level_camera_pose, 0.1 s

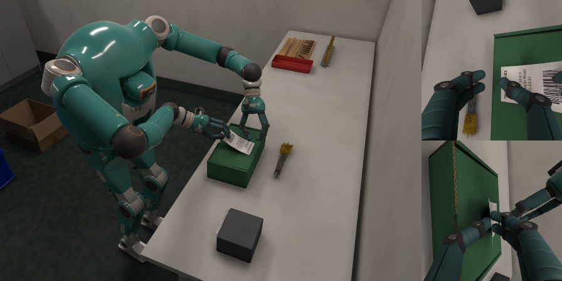R 55 766 976, 89 45 1, 45 -87 -18, 0, tips 0 -8 145, 12 5 146, -12 6 146. L 158 747 938, 5 83 -56, -88 31 37, 21, tips 0 20 145, 12 -18 147, -12 -18 147. Base. Camera 894, 0 63 78, 100 0 0
R514692494589545501545413482000t500500500i500500500m500500500 L540687485505583444412531537021t500500500i500500500m500500500 B500500500

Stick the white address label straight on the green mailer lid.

R514693495589546501545413481000t500509496i500492496m500493497 Li500499500m500500501
